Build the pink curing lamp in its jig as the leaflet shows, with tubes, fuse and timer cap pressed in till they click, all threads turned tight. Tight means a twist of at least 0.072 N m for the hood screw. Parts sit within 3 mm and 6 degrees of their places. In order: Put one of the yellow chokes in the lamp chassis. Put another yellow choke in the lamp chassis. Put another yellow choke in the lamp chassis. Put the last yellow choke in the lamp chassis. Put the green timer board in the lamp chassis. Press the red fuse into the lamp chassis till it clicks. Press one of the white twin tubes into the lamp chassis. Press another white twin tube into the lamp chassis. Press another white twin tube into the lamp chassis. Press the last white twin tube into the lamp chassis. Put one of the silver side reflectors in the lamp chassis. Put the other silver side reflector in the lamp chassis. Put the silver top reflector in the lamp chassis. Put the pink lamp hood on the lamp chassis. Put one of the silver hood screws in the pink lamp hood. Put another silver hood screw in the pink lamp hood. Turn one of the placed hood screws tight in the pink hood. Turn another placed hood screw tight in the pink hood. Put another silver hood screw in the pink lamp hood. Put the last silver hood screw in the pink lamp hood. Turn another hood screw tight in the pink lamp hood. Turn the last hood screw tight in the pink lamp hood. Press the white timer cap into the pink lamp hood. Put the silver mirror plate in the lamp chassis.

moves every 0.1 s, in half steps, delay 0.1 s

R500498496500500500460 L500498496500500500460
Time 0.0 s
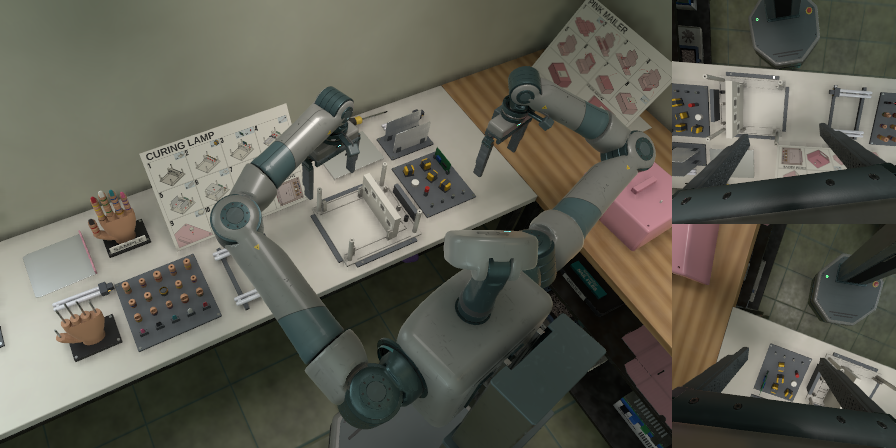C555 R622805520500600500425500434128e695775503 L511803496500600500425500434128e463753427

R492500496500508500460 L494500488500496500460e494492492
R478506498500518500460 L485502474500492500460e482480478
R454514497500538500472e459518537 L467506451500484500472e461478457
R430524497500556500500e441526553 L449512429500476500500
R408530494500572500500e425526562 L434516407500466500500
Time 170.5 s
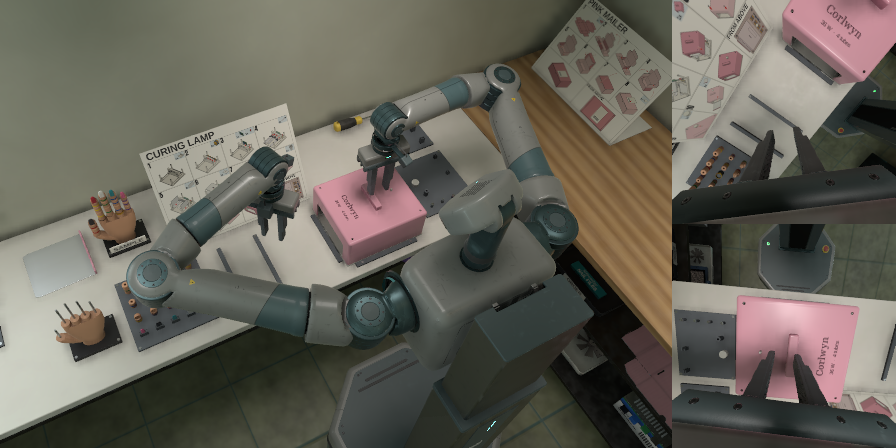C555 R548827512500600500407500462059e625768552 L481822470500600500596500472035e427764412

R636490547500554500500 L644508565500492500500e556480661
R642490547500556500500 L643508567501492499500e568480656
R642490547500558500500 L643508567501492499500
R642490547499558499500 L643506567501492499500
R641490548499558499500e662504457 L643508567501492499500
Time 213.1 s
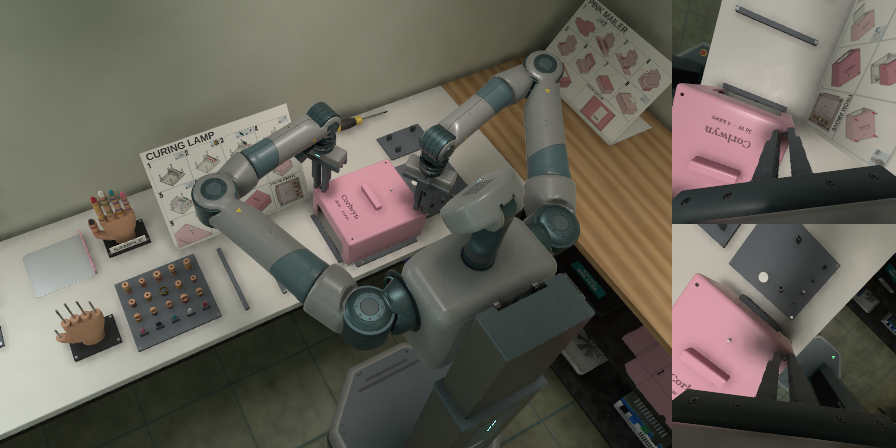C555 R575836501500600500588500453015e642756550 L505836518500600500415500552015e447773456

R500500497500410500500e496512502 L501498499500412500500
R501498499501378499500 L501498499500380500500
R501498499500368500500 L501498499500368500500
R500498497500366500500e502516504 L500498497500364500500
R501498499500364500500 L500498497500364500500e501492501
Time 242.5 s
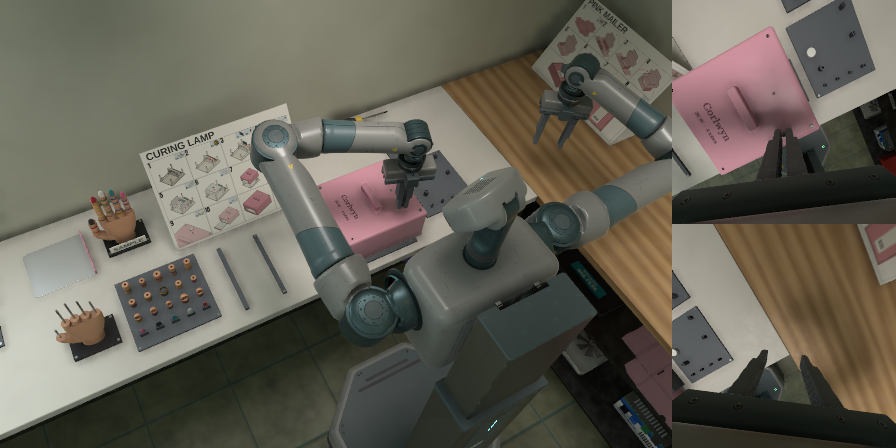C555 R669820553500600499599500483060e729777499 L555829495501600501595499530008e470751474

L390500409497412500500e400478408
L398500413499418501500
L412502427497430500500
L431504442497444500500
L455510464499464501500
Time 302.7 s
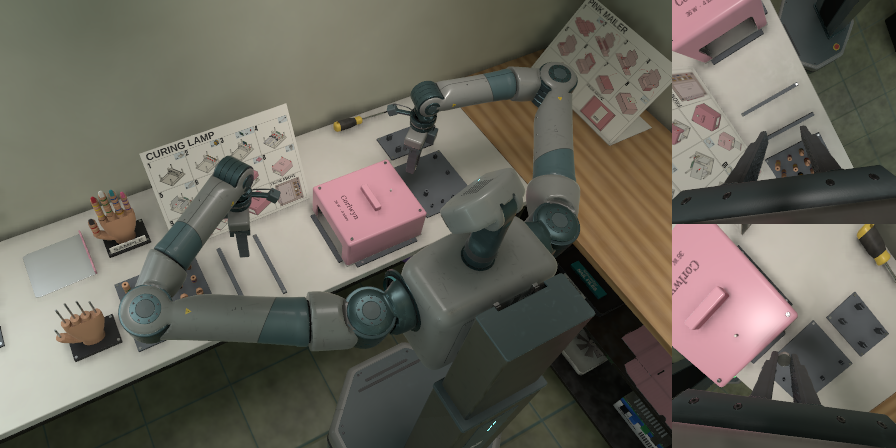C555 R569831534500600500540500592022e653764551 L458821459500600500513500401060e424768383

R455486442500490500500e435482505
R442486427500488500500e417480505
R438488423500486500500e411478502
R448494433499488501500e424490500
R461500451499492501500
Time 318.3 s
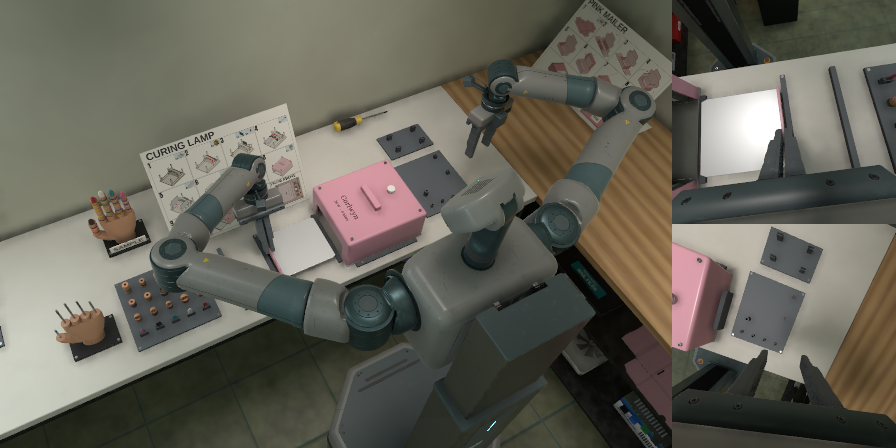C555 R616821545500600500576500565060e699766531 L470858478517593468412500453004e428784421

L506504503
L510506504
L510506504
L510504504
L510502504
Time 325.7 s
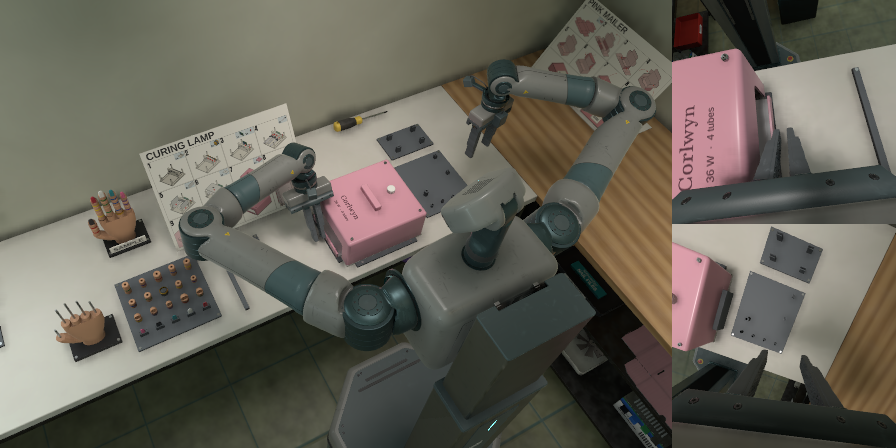C555 R616821545500600500576500565060e699766531 L506860491522593469412506453012e439789445

L510498504
hold
L500498497
hold
hold
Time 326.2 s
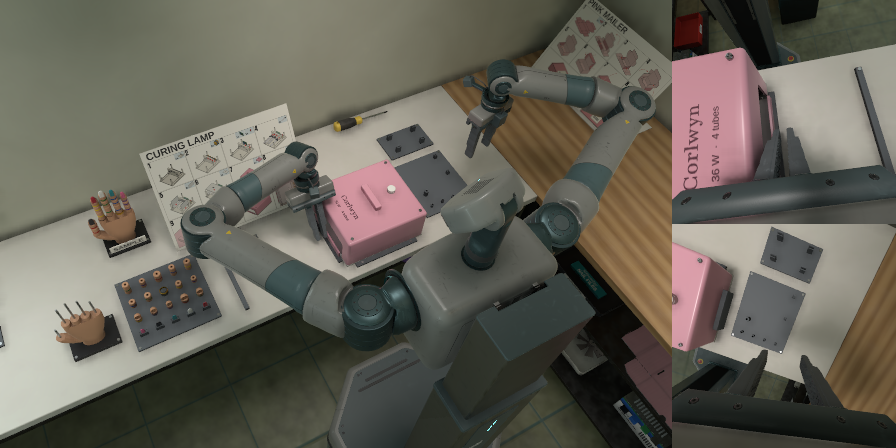C555 R616821545500600500576500565060e699766531 L506860492522593469412505453012e440789445

hold
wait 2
L486492492
L471484484
L461464477
L456444473500500503500
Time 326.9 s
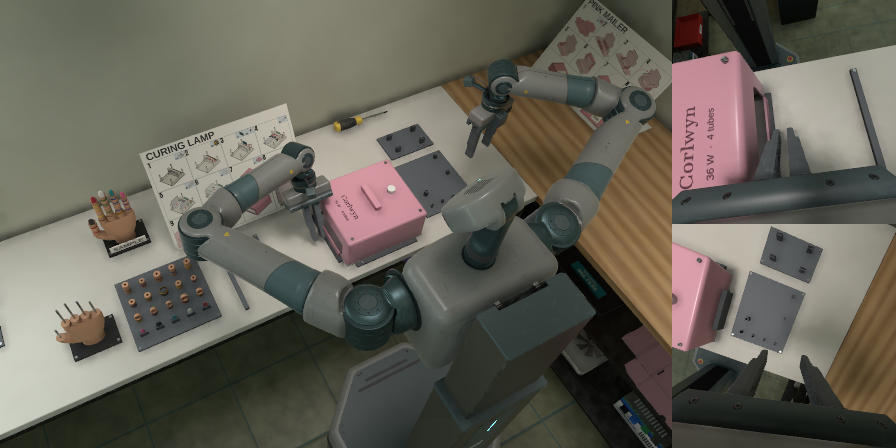C555 R616821545500600500576500565060e699766531 L502857489522593470412506453012e438787442

L452418472497502506500
L451400468496502507500
Re497502503 L460390458496500507500e483434468
L475388447496500504500e483434462
L495400438497500503500
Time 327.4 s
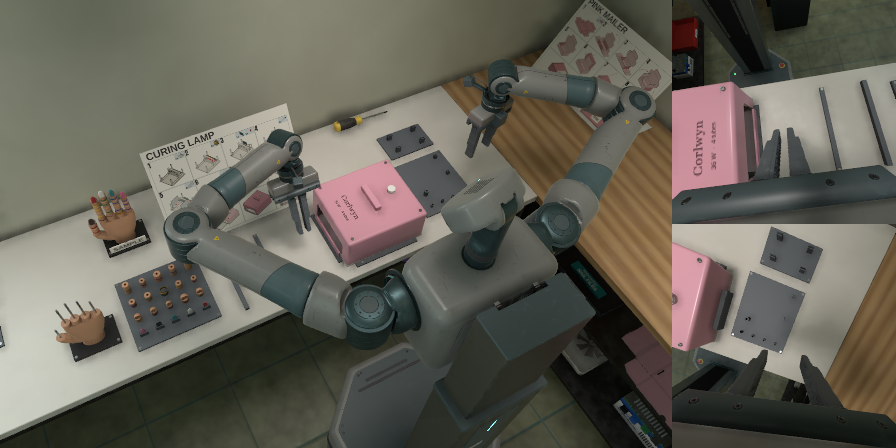C555 R616821545500600500576500565060e699766531 L493835481518593468412501453012e433775434

L509418437
L516440447
L514458461
L508476477
hold
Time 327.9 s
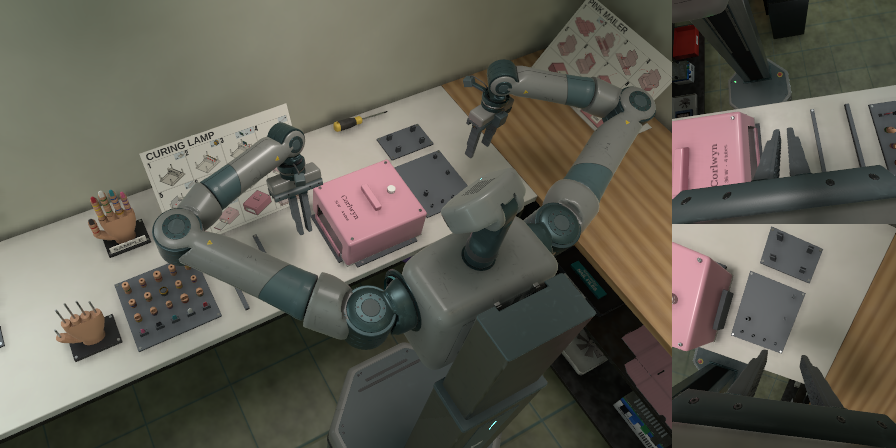C555 R616821545500600500576500565060e699766531 L496825472517593468412500453012e431768428

hold
hold
hold
hold
hold
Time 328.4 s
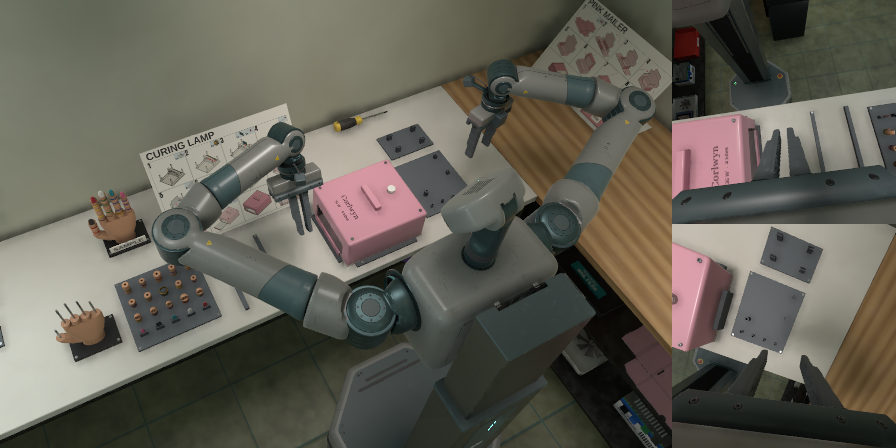C555 R616821545500600500576500565060e699766531 L496824472518593467412500453012e431768428

hold
hold
hold
hold
hold
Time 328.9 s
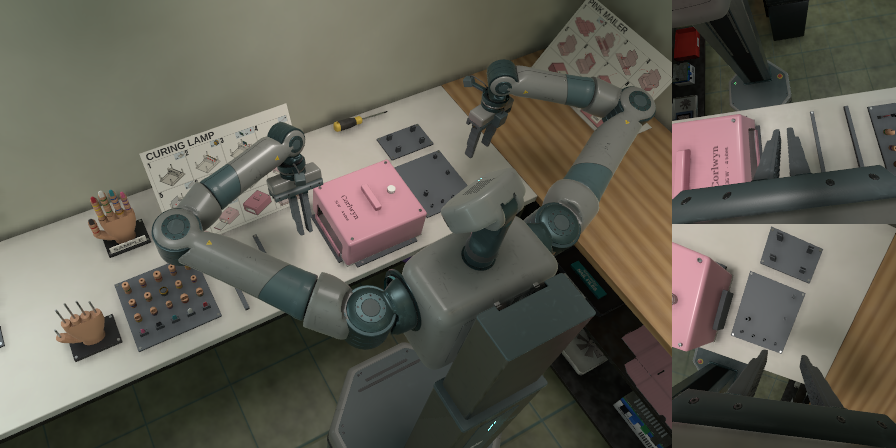C555 R616821545500600500576500565060e699766531 L496824472518593467412500453012e431768428

done
